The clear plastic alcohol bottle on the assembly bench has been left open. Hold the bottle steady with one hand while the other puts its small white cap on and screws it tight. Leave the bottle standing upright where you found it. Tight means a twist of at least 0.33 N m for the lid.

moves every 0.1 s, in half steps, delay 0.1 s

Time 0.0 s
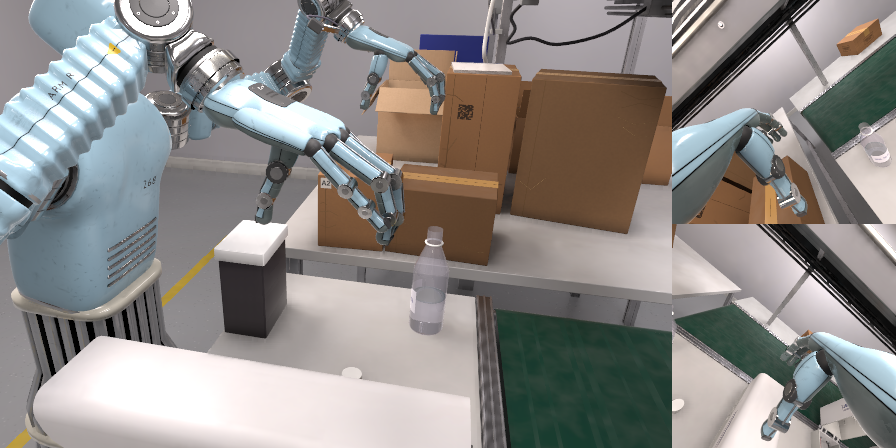C523 R499549373500600500598500479108t516523626i525655627m507655627r489656622l472656603e417548339 L530541496500600500402500520108t516477626i525345627m506345627r489344622l472344603e469541559

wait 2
R500502500e496498499 L500502500e497498503
Re493494499 Le493492505
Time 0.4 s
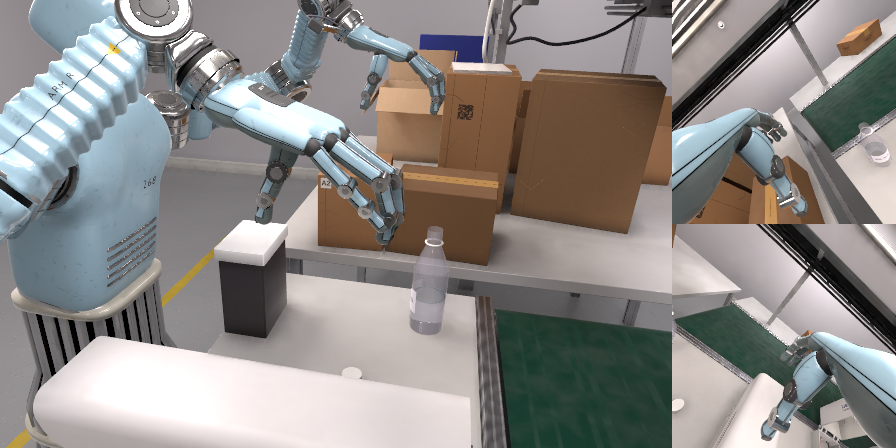C523 R499549373500600500598500480108t516523626i525655627m507655627r489656622l472656603e416548339 L530541496500600500402500520108t516477626i525345627m506345627r489344622l472344603e468541559

Re489490501 Le489488506
Re484486499 Le488486508
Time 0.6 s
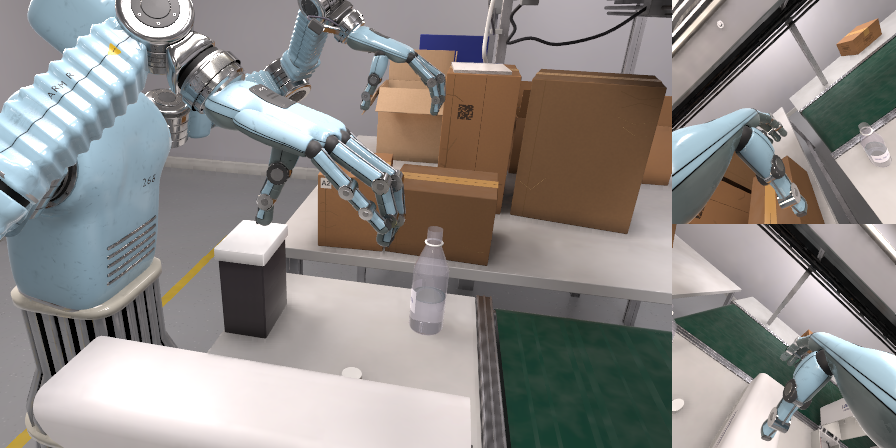C523 R499549373500600500598500480108t516523626i525655627m507655627r489656622l472656603e415547339 L530541496500600500402500520108t516477626i525345627m506345627r489344622l472344603e467539560

Re483484498 Le486484509
R500504500e484484499 L500504500e486482509
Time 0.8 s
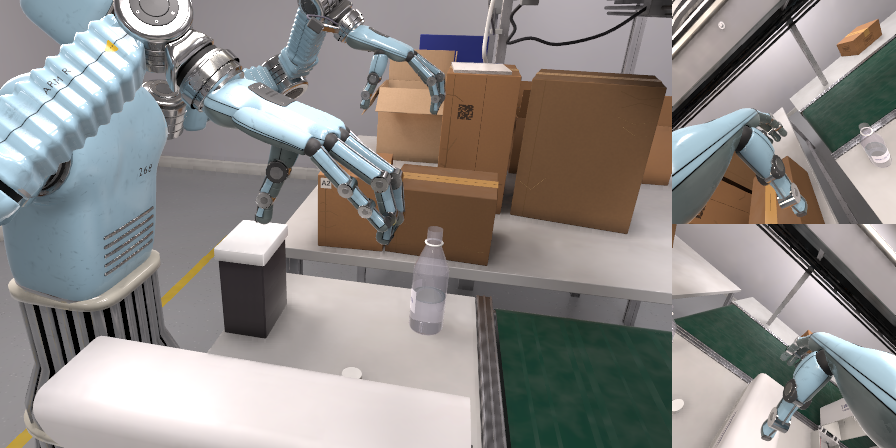C523 R499549373500600500598500480108t516523626i525655627m507655627r489656622l472656603e413545339 L529541496500600500402500520108t516477626i525345627m506345627r489344622l472344603e466538561

Re484482499 Le485480508
Re483480501 Le485478508
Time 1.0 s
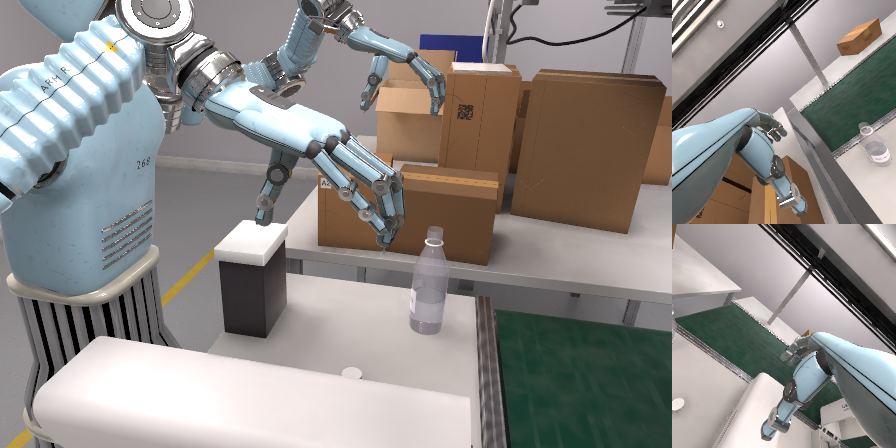C523 R499549373500600500598500480108t516523626i525655627m507655627r489656622l472656603e412543339 L530541496500600500402500520108t516477626i525345627m506345627r489344622l472344603e464535561

Re482480500 Le485478508
Re483480501 Le485478508
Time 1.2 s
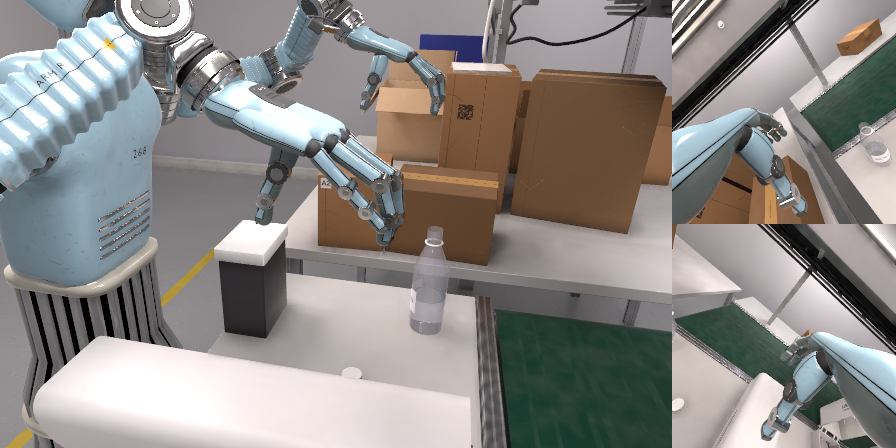C523 R499549373500600500598500480108t516523626i525655627m507655627r489656622l472656603e410540339 L530541496500600500402500521108t516477626i525345627m506345627r489344622l472344603e463533562

R499500501e486482501 Le486478506
Re486482501 L500498500e489480506
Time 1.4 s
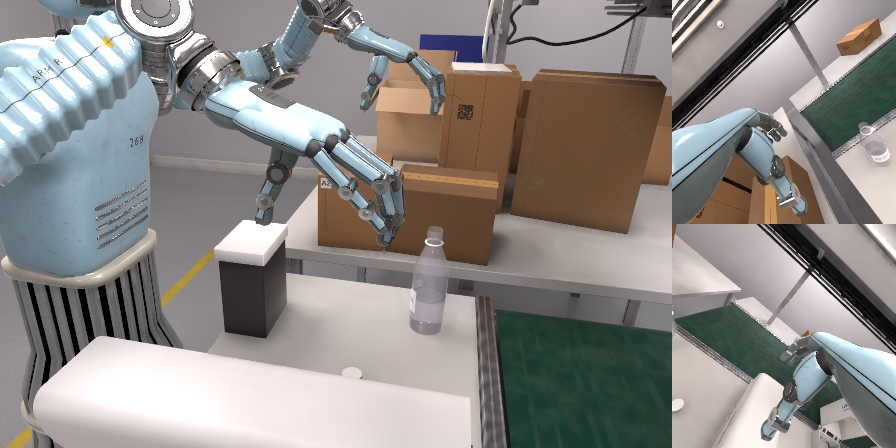C523 R499549373500600500598500480108t516523626i525655627m507655627r489656622l472656603e408538339 L530541496500600500402500521108t516477626i525345627m506345627r489344622l472344603e461530563

R500498500e489484501 L499498501e490484505
Re492488500 Le492486503
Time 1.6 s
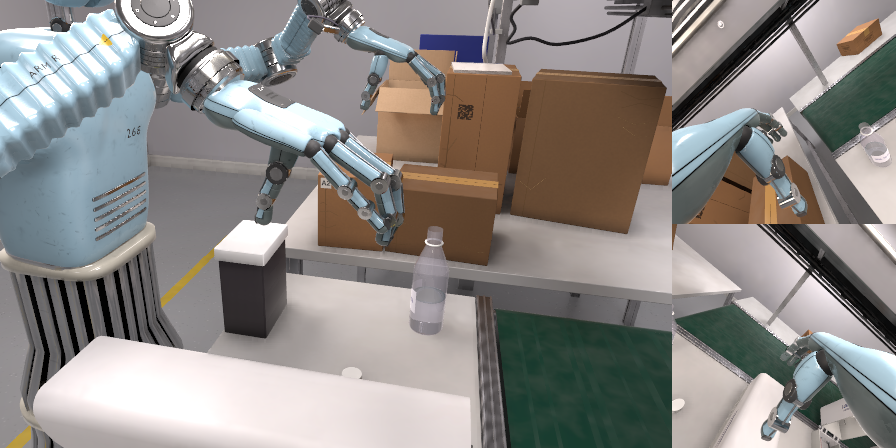C523 R499549373500600500598500480108t516523626i525655627m507655627r489656622l472656603e407536339 L530541496500600500402500520108t516477626i525345627m506345627r489344622l472344603e460528564

hold
R499498501 L499498499
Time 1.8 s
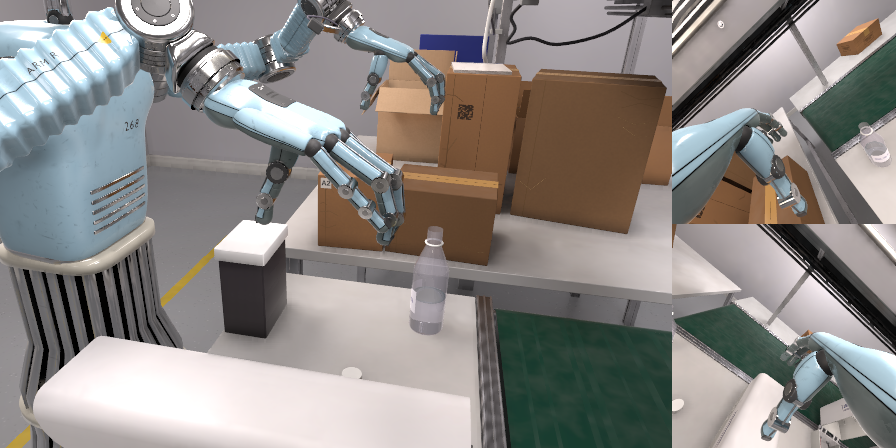C523 R499549373500600500598500480108t516523626i525655627m507655627r489656622l472656603e406536339 L529541496500600500402500520108t516477626i525345627m506345627r489344622l472344603e459527564

hold
hold
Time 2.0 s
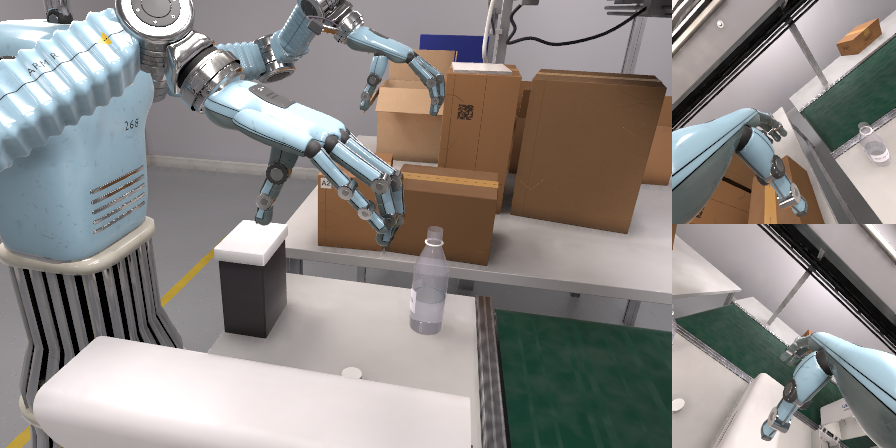C523 R499549373500600500598500480108t516523626i525655627m507655627r489656622l472656603e407536339 L530541496500600500402500521108t516477626i525345627m506345627r489344622l472344603e459528564

R499498499
hold
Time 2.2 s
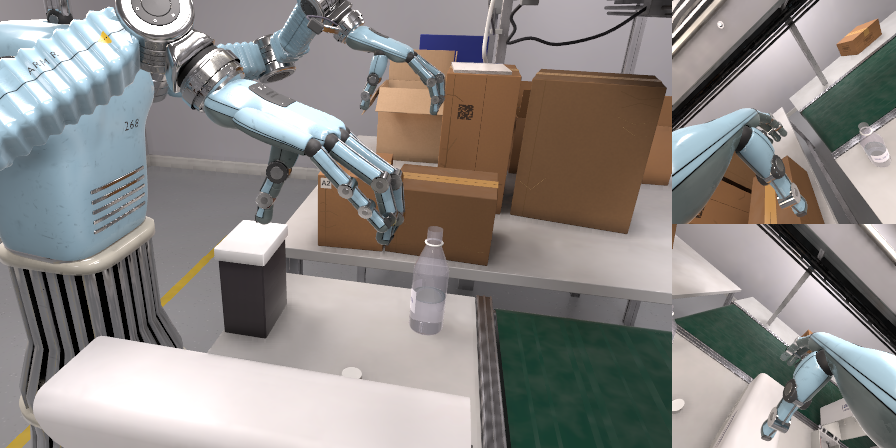C523 R499549373500600500598500480108t516523626i525655627m507655627r489656622l472656603e406536339 L529541496500600500402500521108t516477626i525345627m506345627r489344622l472344603e459528564

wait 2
Rr500494502l500499501
Rr499469502l501482512
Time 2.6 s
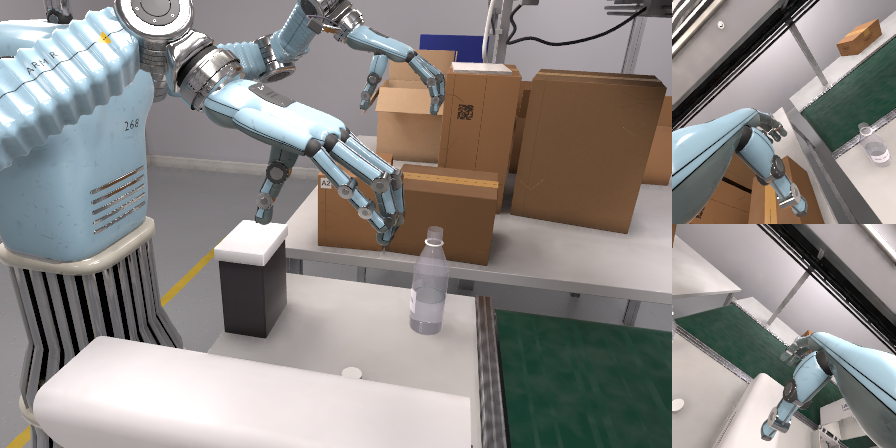C523 R499549373500600500598500480108t516523626i525655627m507655627r489656622l472656603e406536339 L529541496500600500402500520108t516477626i525345627m506345627r489344622l472344603e459528564

Ri501500500r500423483l506440514
Rr501417456l509412486
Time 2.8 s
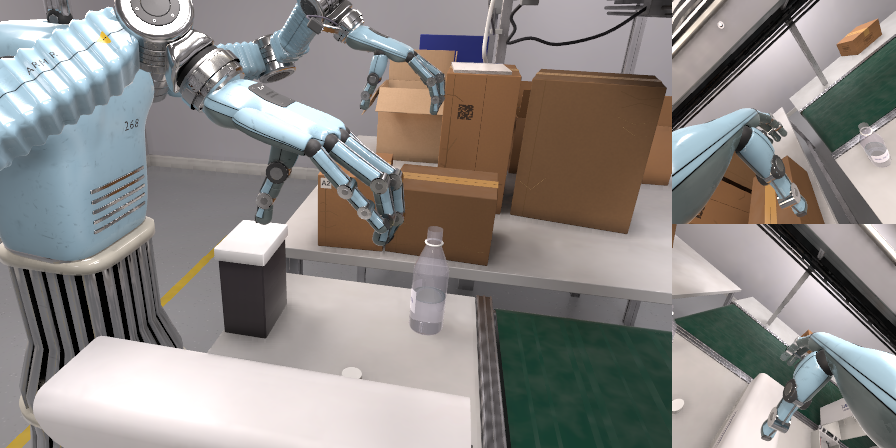C523 R499549373500600500598500480108t516523626i525655627m507655627r488636625l473646611e406536339 L529541496500600500402500520108t516477626i525345627m506345627r489344622l472344603e459528564

Rr501444452l506426451
Rr501480470l503464447
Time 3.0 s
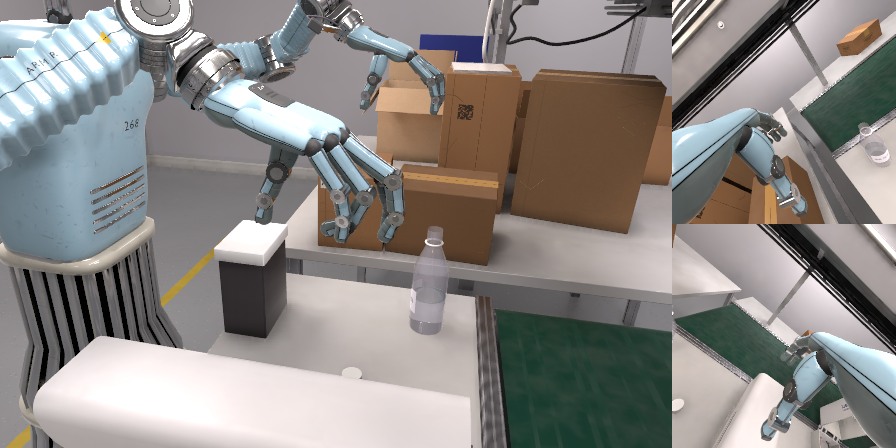C523 R499549373500600500598500479108t516523626i526655627m507655627r489572596l478579608e406536339 L529541496500600500402500520108t516477626i525345627m506345627r489344622l472344603e459528564

Rr501497491l501493472
Rt500499500r501499497l501500491
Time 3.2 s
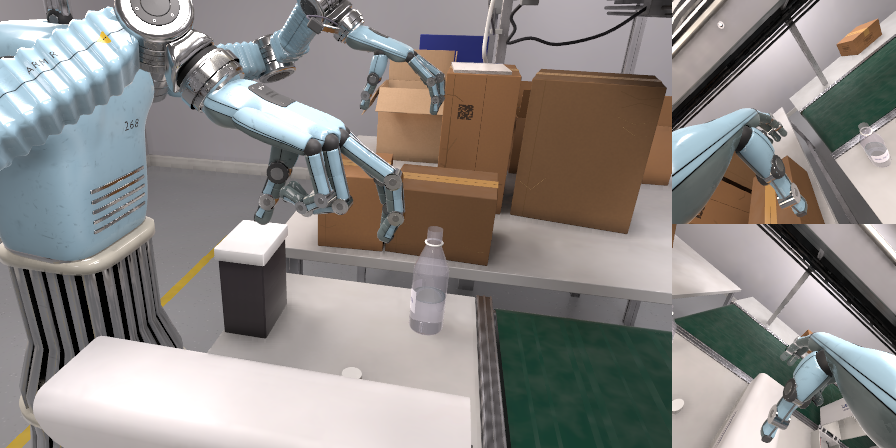C523 R499549373500600500598500479108t516522626i526655627m507655627r489564578l479560569e406536339 L529541496500600500402500520108t516477626i525345627m506345627r489344622l472344603e459528564

Rr501499497l501500496
Rt500500499l501500497
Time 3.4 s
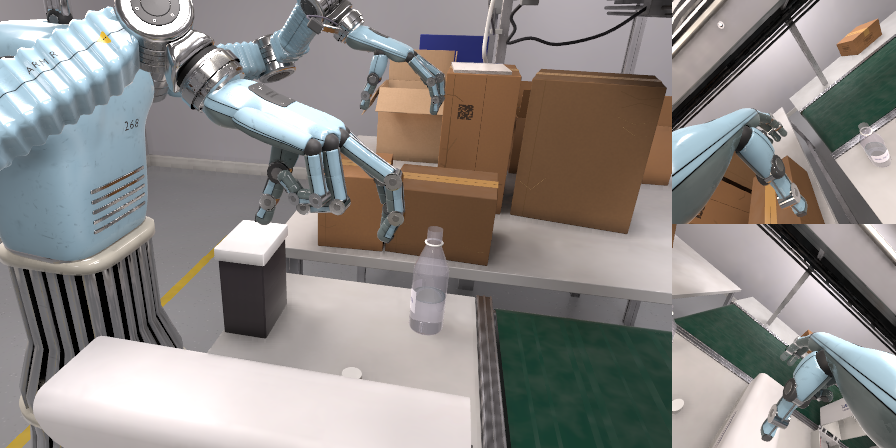C523 R499549373500600500598500480108t516522627i526655627m507655627r490564577l479560566e406536339 L529541496500600500402500520108t516477626i525345627m506345627r489344622l472344603e459528564

Rr500499497l501500498
R499502501t500508501i500490500m500491500r500500496 L500502500497500500500t500495500i500505500m500505500r500505500l500503502
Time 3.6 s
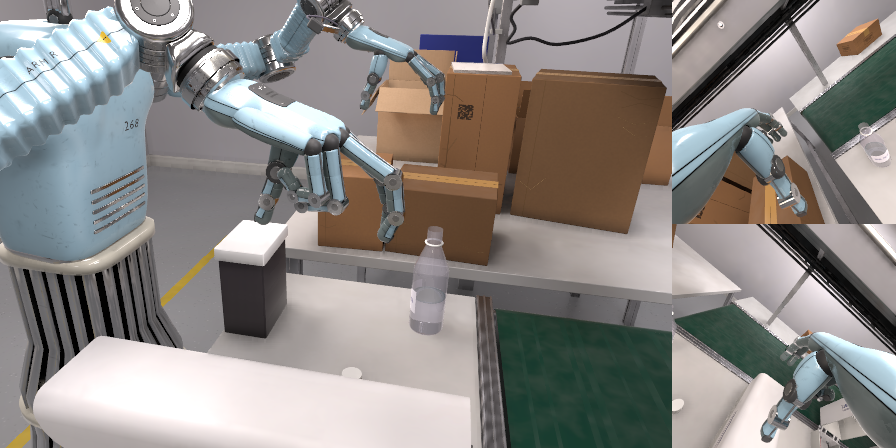C523 R499549373500600500598500480108t516522627i526655627m507655627r491563575l480560563e406536339 L529541496500600500402500520108t516477626i525345627m506345627r489344622l472344603e459528564

R500510506500498500500t500512500i500488500m500488500 L501508499493498499500
R502520513500494500500t500512500i500488500m500488500 L503516494487496499500t500495500i500505500m500505500r500505500l500503502
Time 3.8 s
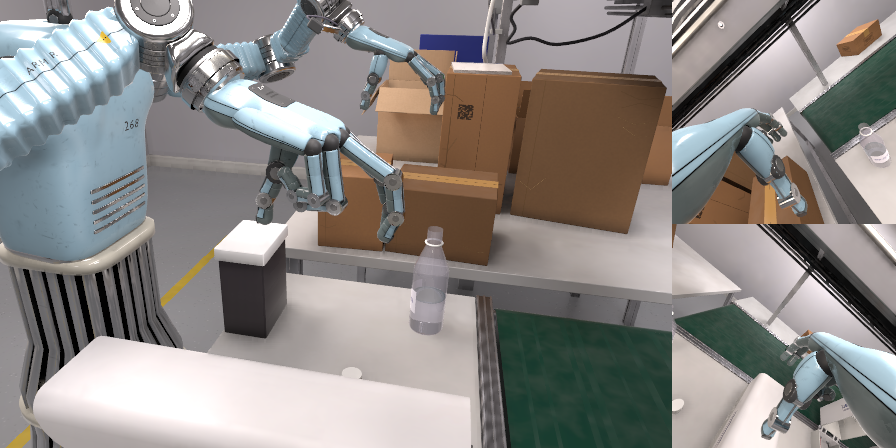C523 R499549373500600500598500480108t516526627i526650628m507651627r491563573l480560563e406536339 L530541495500600498402500520108t516475627i525348627m506347627r489347622l472346605e459528565

R505534518500492500500t500511500i500488500m500488500 L505528488477494498500m500501500
R506546524500488500500t500509501i500488500m500488500 L506540481467492498500m500501500
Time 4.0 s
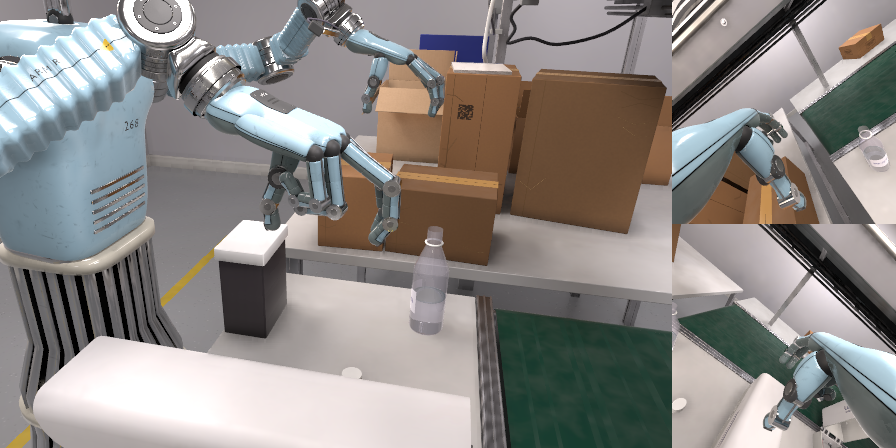C523 R499552375500600500598500482092t516535627i526642627m506643627r491563572l480560563e406538339 L530543494500600492402502518106t516472626i525350627m506350627r489349622l472348605e458531566

R506556529500486500500i500489500m500488500 L506550478459490498500l501502502
R509562532500486500500t500505499i500495500m500495500 L507554477456490498500
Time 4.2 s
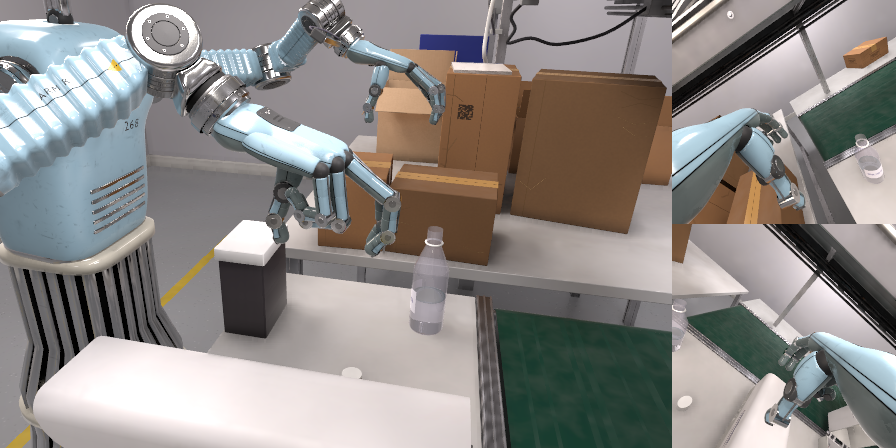C523 R500558378500600500599500487080t516538630i526634627m506635627r491563572l480560563e406542340 L531548491502598478401505515105t516472626i525351627m506350627r489350622l472348606e455537567

R509564532500484500500t500505498i500497500m500496500 L507558477454490497500
R509564532501484499500 L509560475454488497500l500499499
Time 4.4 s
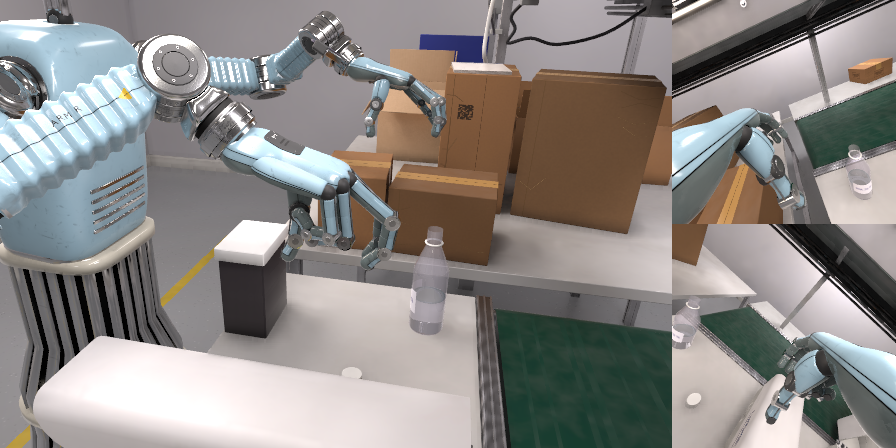C523 R501565381499600500600501493073t516542628i526631627m506631627r491563572l480560563e406546341 L532554488503592462401507510105t516472626i525351627m506350627r489350622l473349607e452545568

R508564534501484499500t500505500 L509558475454488497500
R508564534500484500500t500501500 L507558474454490497500
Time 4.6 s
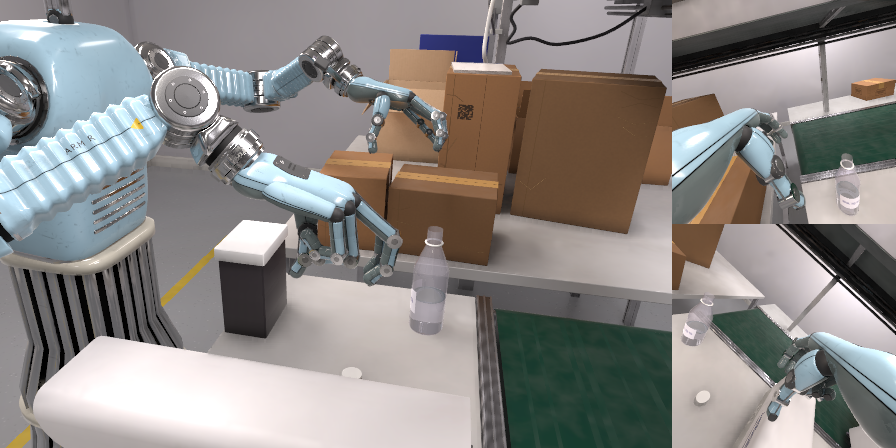C523 R502573385500600500600500500069t516545628i526630627m506629627r491563572l480560563e406551342 L533561484506584446401510503105t516472626i525351627m506350627r489350622l473349607e449555568

R509564532500484500500t500504500i500497500m500497500r500500498l500500499 L507560474456488498500
R509564532501484499500t500501500i500499500m500499500r500500499l501500500 L507562474456488498500l500500501
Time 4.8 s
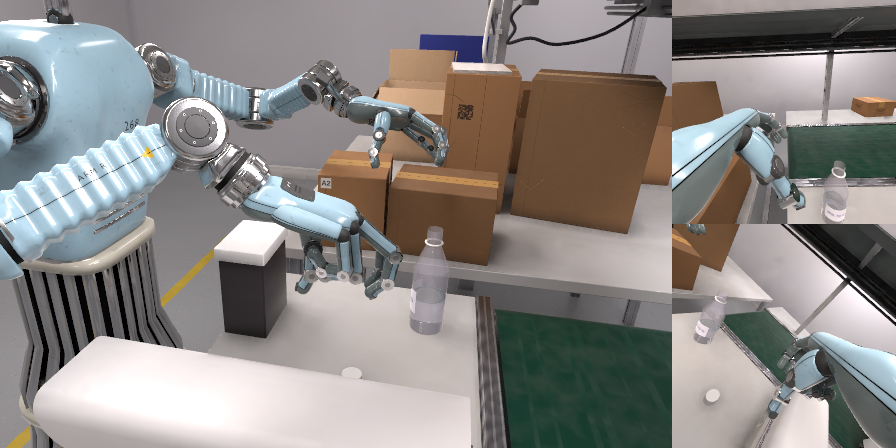C523 R503580389499600500600501506067t516546628i526630627m506629627r491563572l480560562e407555343 L534567481509573433401510498105t516471626i525351627m506350627r489350622l473348606e445567564

R509564532501484499500t500504500i500497500m500498500r500500498l501500499 L506562473454488497500
R506564532500484500500t500501500i500501500m500502500r500500501l501500501 L506562473454488497500l499500500
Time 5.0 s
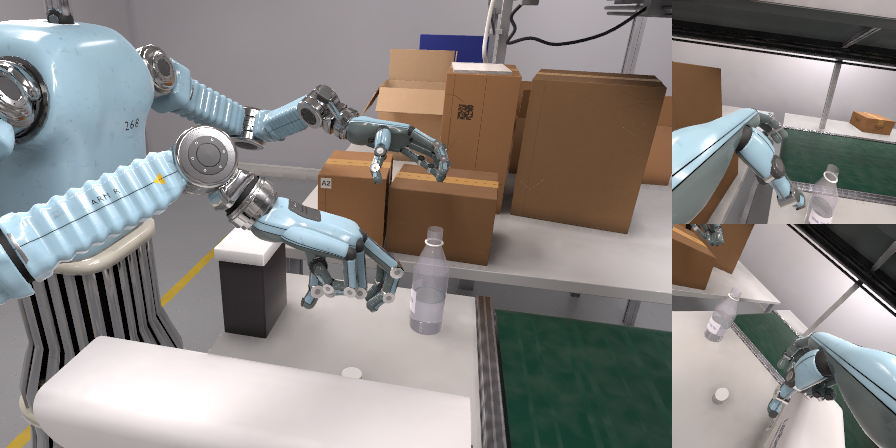C523 R504587392500600500599500512064t516548628i526628627m506628627r491563571l479560562e407559345 L535573477513561421401510492105t516471626i525351627m506350627r489350622l473347606e439579559

R508562534499486499500 L508562473454488497500l500499500
R508562534500486500500 L508562470454488497500
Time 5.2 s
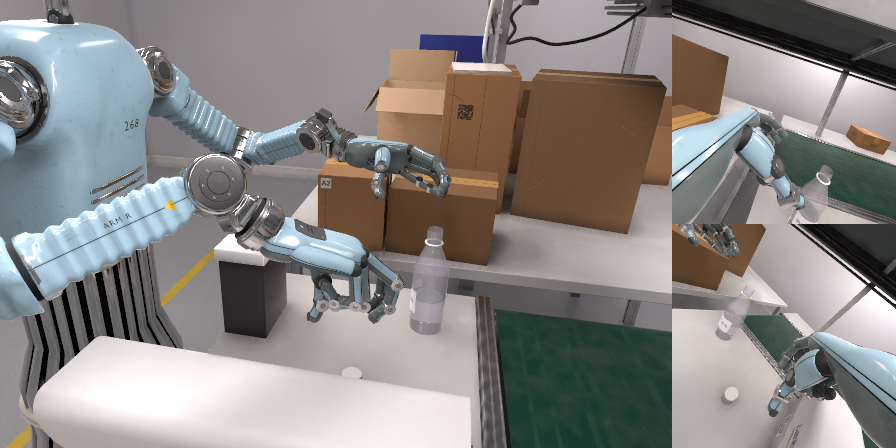C523 R505595396500600500598501518062t516549628i526628627m506628627r491563572l480560562e407563347 L536579474517546413401509486105t516471626i525351627m506350627r489350622l473350608e433589551

R507564531500484500500 L507564468456488498500
R507562531501484499500 L505560470457490500500
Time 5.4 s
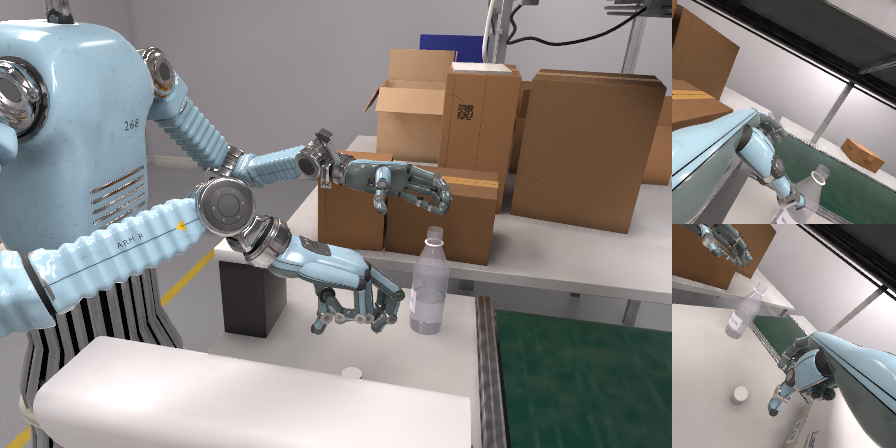C523 R506602400499600500597501524064t516549628i526629627m506629627r491563572l480560563e408566349 L537586470521530407402507480105t516471626i525351627m506350627r489350622l472348606e427598541

R507554528501486499500 L506554473462490498500l500501501
R507542522501490499500e505512512 L506544478469490499500
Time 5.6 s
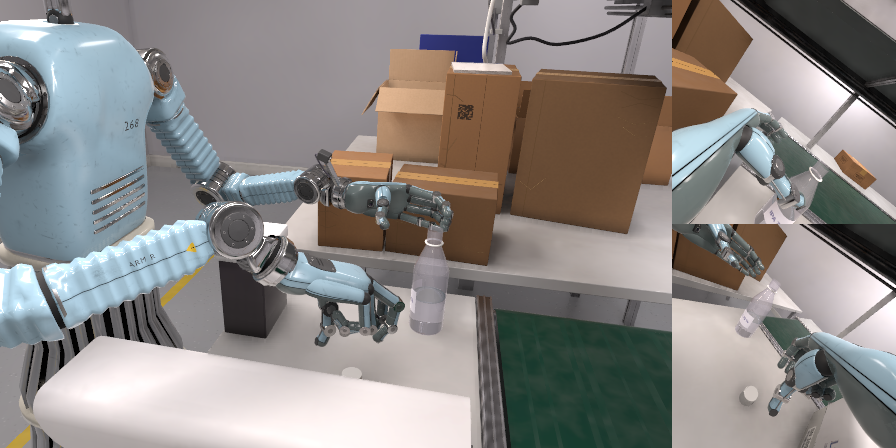C523 R507609403500600500595500530064t516549628i526629627m506629627r491563572l480560563e409569351 L538591467524514404403504476105t516471626i525351627m506350627r489350622l472348605e423603532

R504528514500494500500 L502530486479494500500
R500516508500496500500 L500516492487496499500l500499500
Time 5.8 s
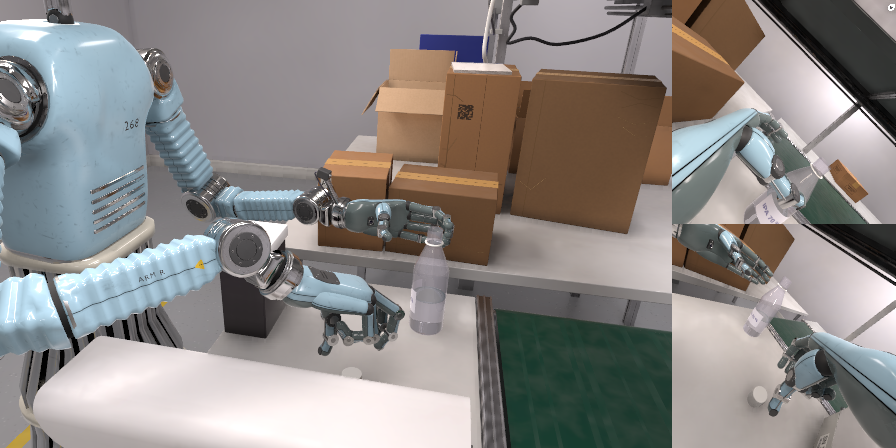C523 R508613405500600500594500533064t516549628i526629627m506629627r491563572l480560563e410570352 L539595464527504404404501473105t516471626i525351627m506350627r489350622l472348606e422604527

R500506506 L498508496
hold
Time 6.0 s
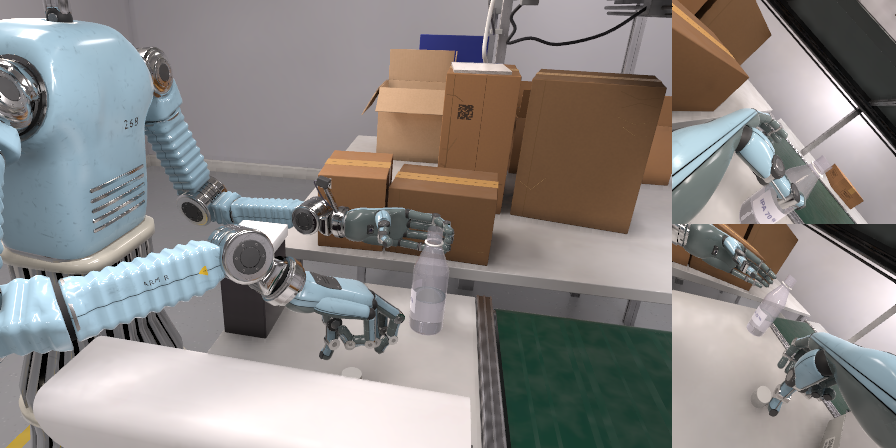C523 R508615406500600500594500535064t516549628i526629627m506629627r491563572l480560563e410570352 L539597464528500404404501472105t516471626i525351627m506350627r489350622l472348606e421605525

hold
hold
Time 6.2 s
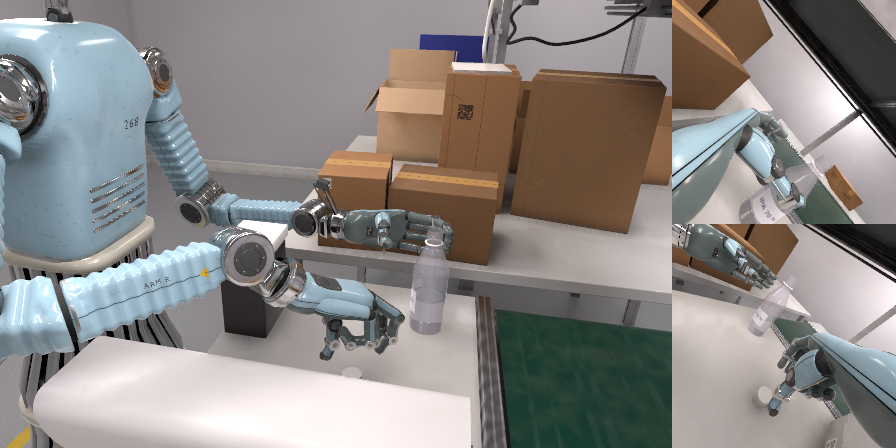C523 R508614406500600500594500534064t516549628i526629627m506629627r491563572l480560563e410570352 L538597464529500404404500471105t516471626i525351627m506350627r489350622l473349607e421605525

R500508500t500505500i500495500m500495500 L503502494t500497502i500505500m500505500r500505500l500503499
R500518500 L505508486t500496502
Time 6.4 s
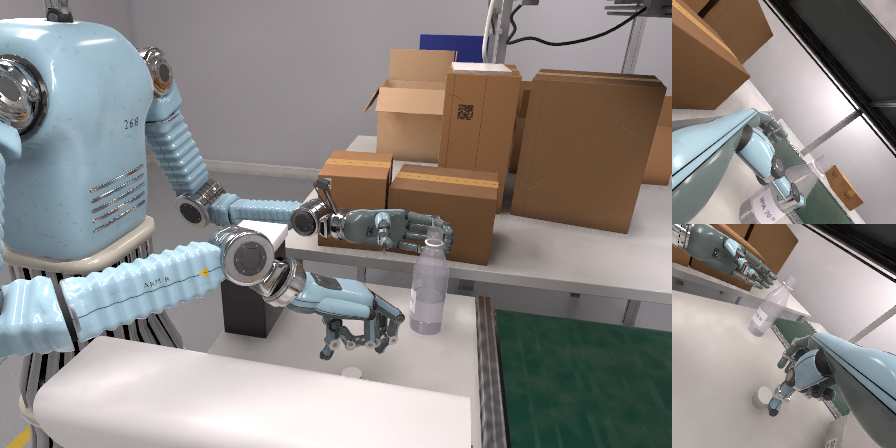C523 R508615406500600500594500534063t516550628i526628627m506629627r491563572l480560563e410570352 L539597463529500404404500471103t516471627i525352627m506351627r489351622l473349607e421605525

R499530499t500505500i500495500m500495500 L509514475t500496500i500505500m500505500r500505500l500503499
R497538500t500505500i500495500m500495500 L511520467t500494499i500505500m500505500r500505500l499503499
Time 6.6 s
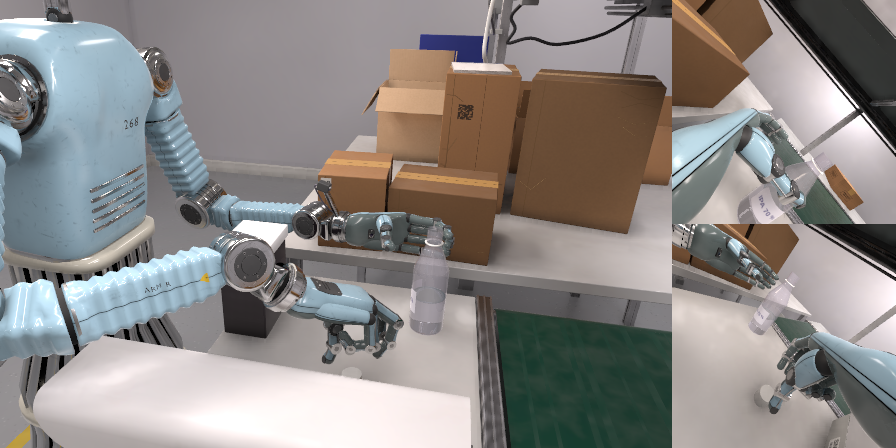C523 R508618406500600500594500534055t516553628i526624627m506625627r491563572l480560563e409572353 L540599461529500404404500471096t516468628i525356627m506355627r489355622l473353607e422605522

R499542501t500505500i500495500m500495500 L512522460i500505500m500505500r500505500l500504500
R499542501i500495500m500495500 L512522457i500505500m500505500r500505500l500504500
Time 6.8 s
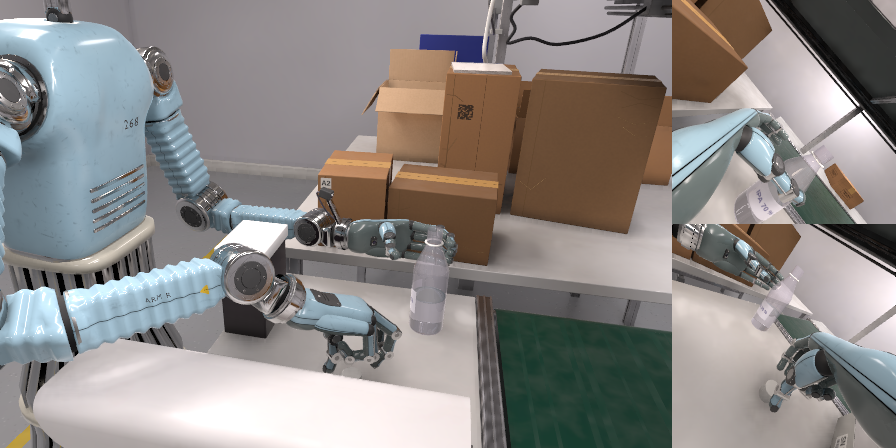C523 R508623406500600500594500534049t516556628i526621627m506622627r491563572l480560563e409574354 L541601456528500404404501472092t516467628i525359627m506358627r489358622l472355607e423605518

R499532499t500504499i500495500m500495500 L512524460t500496499i500505500m500505500r500505500l500504499
R499520501t500504499i500495500m500495500 L511522464i500505500m500505500r500505500l500504499
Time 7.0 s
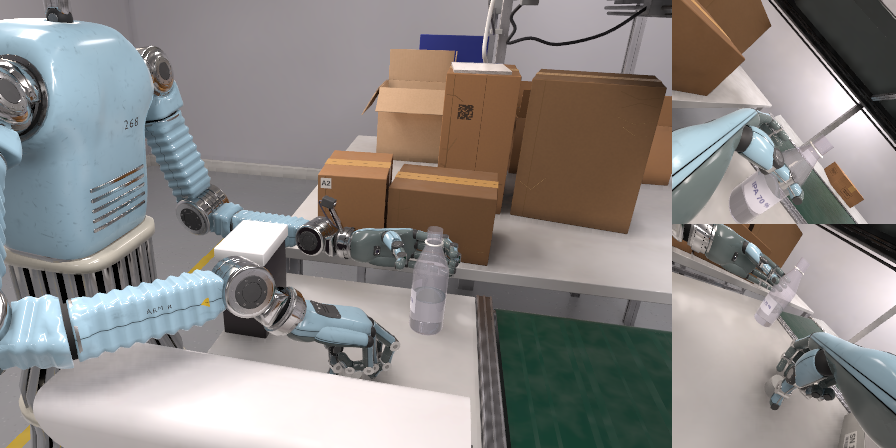C523 R508627406500600500594500534044t516558628i526618627m506619627r491563572l480560563e408575355 L542604451528500404404501472086t516464627i525362627m506361627r489361622l473358607e425605514

R499510501t500504499i500495500m500495500 L507516474t500495500i500505500m500505500r500505500l500504500
Rt500505499i500495500m500495500 L505508483i500505500m500505500r500505500l500505500
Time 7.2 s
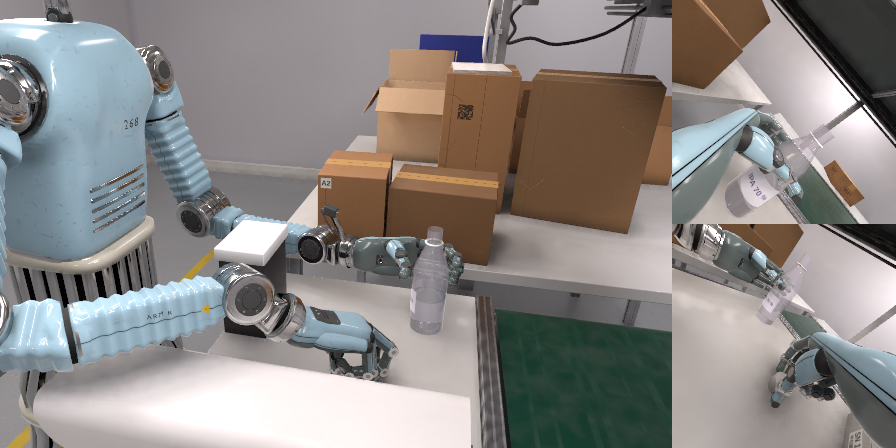C523 R508628406500600500594500534037t517562627i526615627m506616627r491563572l480560563e408576356 L543606448528500404404501472082t516463627i525365627m506364627r489364622l473361606e426605511

Rt500505499i500495500m501495500 L501504493t500496500i500505500m500505500r500505500l500505500
Rt500505499i500495500m501495500 Lt500501500i500505500m500505500r500505500l500505500
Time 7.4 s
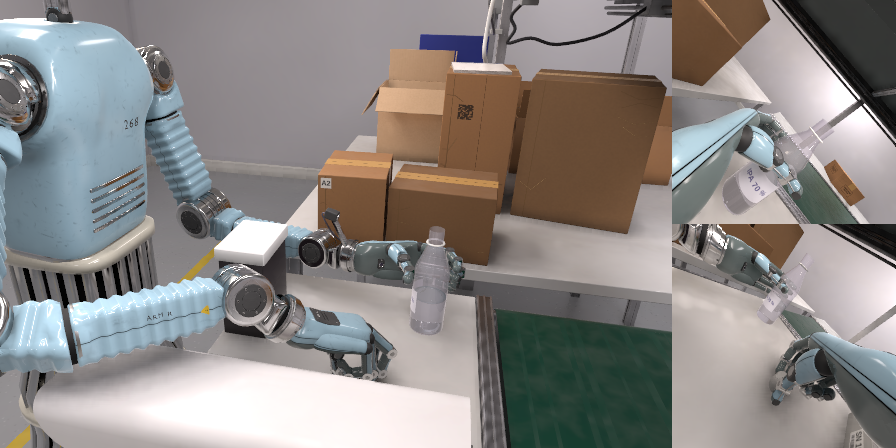C523 R508628406500600500594500534031t517565627i526612627m506613627r491563572l480560563e408576356 L544606447528500404404501472074t517459627i525368627m506367627r489367622l473364606e426605510

Rt499503502i500495500m500495500 Li500505500m500505500r500505500l500505500
Rt500503500i500498500m500499500r500500499 L500500500i500505500m500505500r500505500l500505500
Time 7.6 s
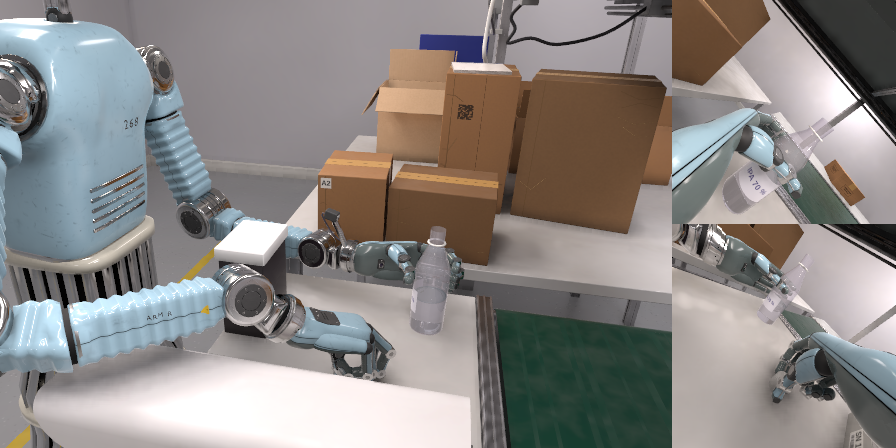C523 R508628406500600500594500534028t516567627i526610628m507611628r491563572l480560563e408576356 L544606447529500404404500471073t516460627i525371627m506370627r489370622l473367606e426605510

Rt500509499i499496499m499496499r500500496l500500497 Li500505500m500505500r500505500l500505500
Rt501514496i499493498m500493497r500499496l501500496 Lt500501500i500505500m500505500r500505500l500505500
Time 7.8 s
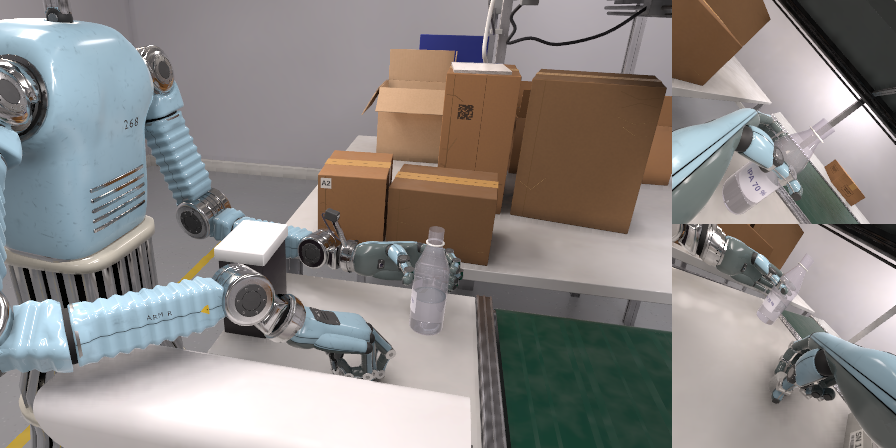C523 R508628406500600500594500534027t516568627i526610628m507611628r491563571l480560562e408576356 L544606447529500404404500471071t516461627i525374627m506374627r489373622l473370606e426605509

Rt501515496i499492498m500491497r500499496 Li500505500m500505500r500505500l500505500
R500498500t501515496i499489498m500489497r499500496l501500496 Li500505500m500505500r500505500l500505500
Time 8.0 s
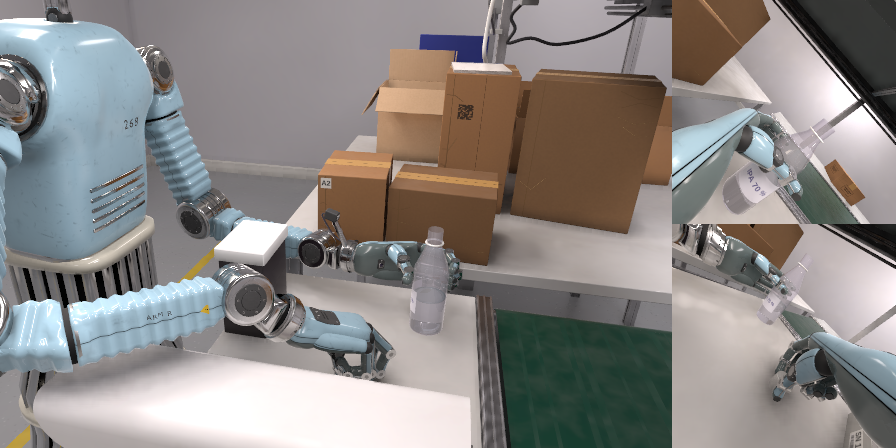C523 R508628406500600500594500534024t516570626i526610627m507611627r491562569l480560559e408576356 L544606447529500404404500471069t516462627i525377627m506376627r489376622l473373606e426605509

R501490501500496500500t501514497r499500496 Li500499500m500505500r500499500l500505500
R504476504501492499500r499500496l501500497 Lt500497500i500501500m501500500r500501500l500504500
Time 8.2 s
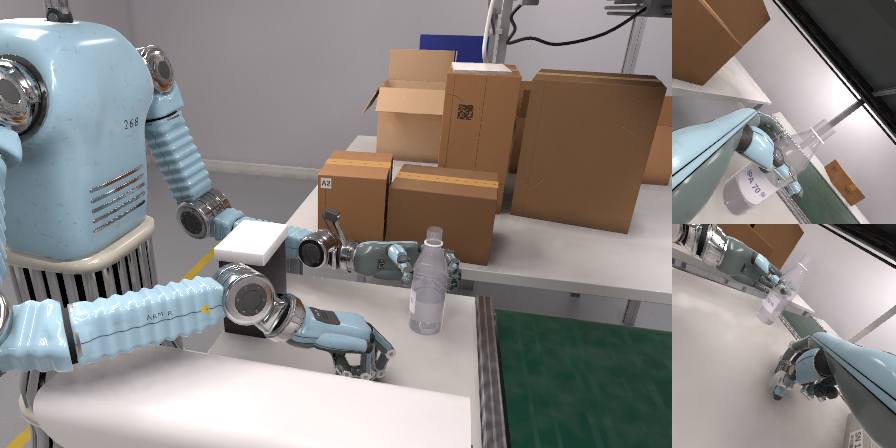C523 R508627406500600500593500536023t516571626i527610628m507611628r491562566l479561557e408575355 L544606447529500404404500471068t516462627i525378627m506378627r489377622l473377606e426605509

R508456509503488497500m499488497r500500496l500500497 Lt500490501i500505500m500501500r500501500
R512438516503484497500 Lt500485502i499510500m500503500
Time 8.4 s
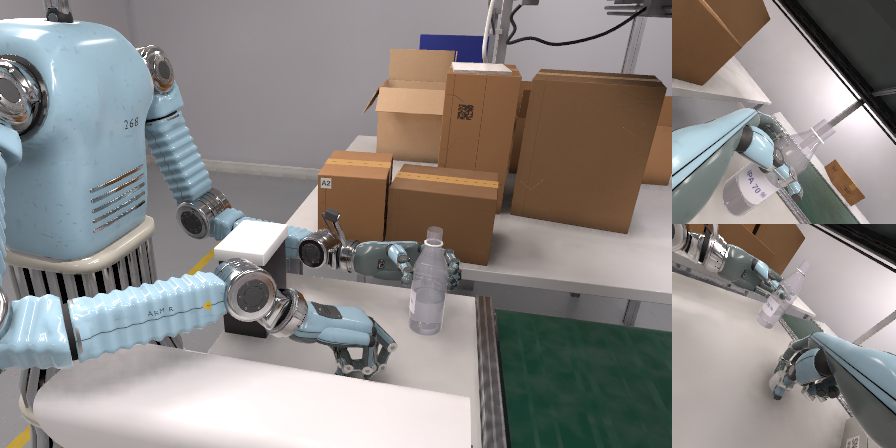C523 R509623407501600501592499540023t516572626i527610628m507611628r491561564l479561555e410572354 L544606447529500404404500471067t516460627i525377627m507377627r489376622l473379606e426605509

R518426522503480497500i498488497r500500496l500500497 Lt500485501i499511499m500505499r500503500
R523418528503478497500 Lt500486501i499512499m500508499l500502500
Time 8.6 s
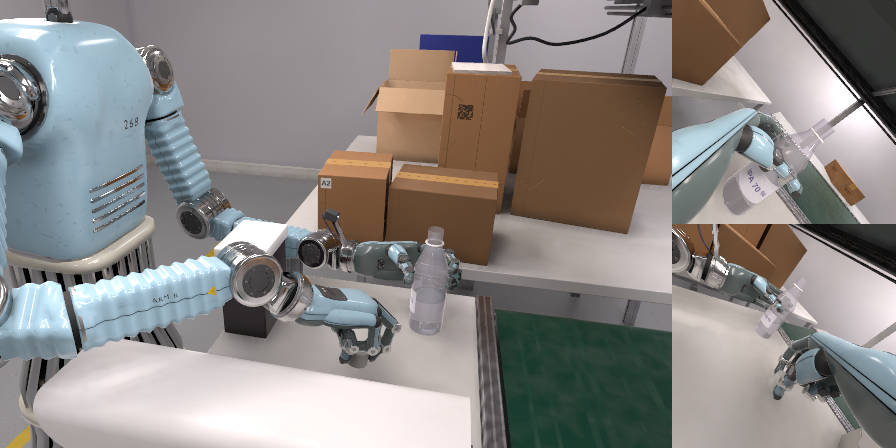C523 R511615410502600502588497547023t516572626i527610628m506611628r491561562l479561554e413568352 L544606447529500404404500471063t516457628i524378627m506377627r489376622l473379606e426605509

R529416534503478497500r499501497l500501497 Li500513499r500504500
R532418536503478497500 Ll500501500
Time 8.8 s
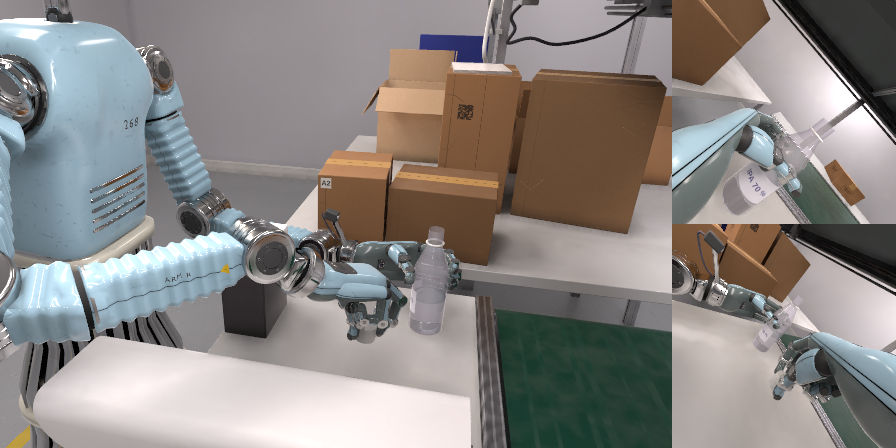C523 R514605413503600503584496554023t516571626i527610627m506611628r491561561l479561552e418562352 L544606447529500404404500471063t516457628i525378627m506378627r489376622l473379606e426605509

R532420539505478497500 Ll500501500
R533420541505480497500r500502499l501501499
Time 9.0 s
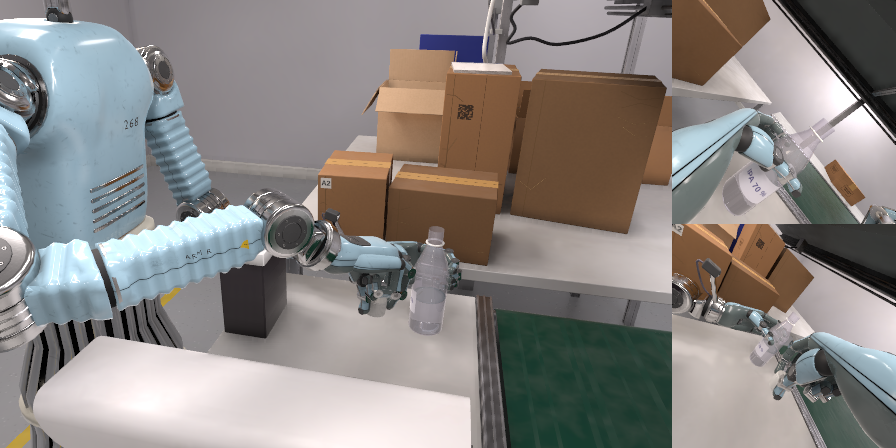C523 R518596418504600505579494561023t516571626i527610627m506611628r490562559l478562551e424559353 L544606447529500404404500471063t517457628i525378627m506378627r489377622l473379606e426605509

R533420541503480497500
R533422541503480497500
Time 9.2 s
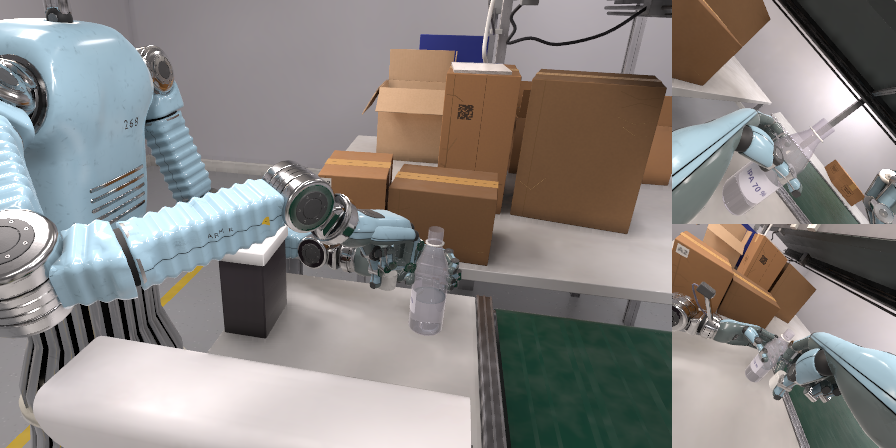C523 R522587422505600506574492567023t516571626i527610627m506611628r491563559l478563551e430555355 L544606447529500404404500471063t517457628i525378627m506378627r489377622l473379606e426605509

R536428543504478496500r499502499
R539438546504478496500
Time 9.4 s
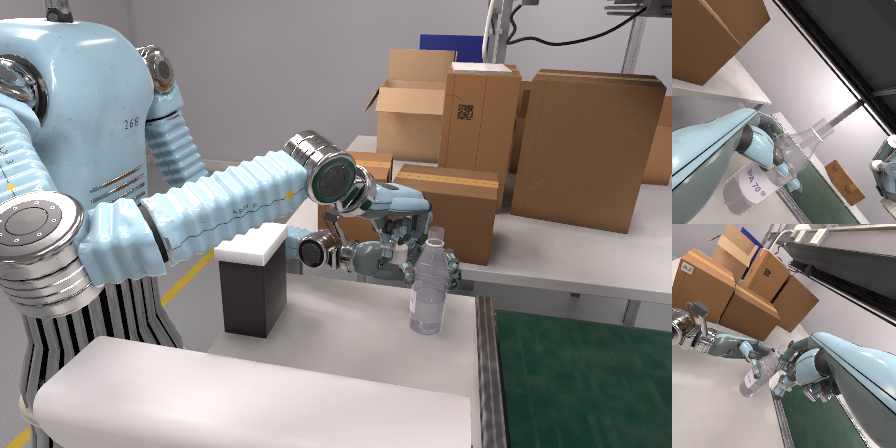C523 R526579427506600508568490573023t516571626i527610627m506611628r491563559l479563551e436552359 L544606447529500404404500471063t517457628i525378627m506378627r489377622l473379606e426605509

R544454553504478496500
R550470558504476496500
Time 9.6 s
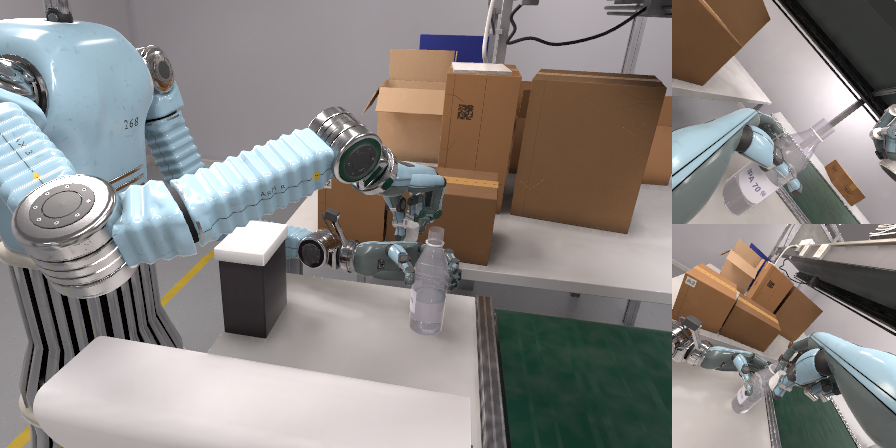C523 R531574433506599510561488579023t516571626i527610627m506611628r490564558l478563551e443550365 L544606447529500404404500471063t517457628i525378627m506378627r489377622l473379606e426605509

R550488558504476496500
R546502554503478494500
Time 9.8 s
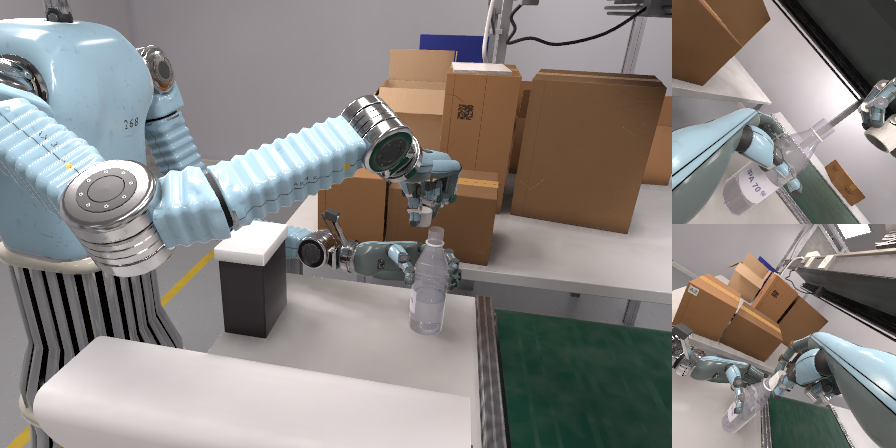C523 R537572440506599513552486584023t516571626i527610627m506611628r490564558l478563551e450549374 L544606447529500404404500471063t517457628i525378627m506378627r489377622l473379606e426605509

R535512542501484496500
R523516526501492499500
